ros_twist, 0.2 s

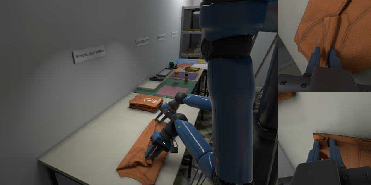R 408 -211 31, 61 1 -79, -79 0 -61, 22. L 333 125 35, 51 33 -80, -69 -41 -60, 22. Base. Camera 79 704 619, 42 -83 -37, -90 -44 -3

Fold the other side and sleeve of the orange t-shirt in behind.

right_twist: {linear: {x: -0.026, y: -0.001, z: 0.030}, angular: {x: 0.00, y: 0.00, z: 0.00}}
right_gripper: {position: 0.022}
left_twist: {linear: {x: -0.022, y: -0.017, z: 0.031}, angular: {x: 0.00, y: 0.00, z: 0.00}}
left_gripper: {position: 0.022}
cmd_vel: {linear: {x: 0.000, y: 0.000}, angular: {z: 0.00}}
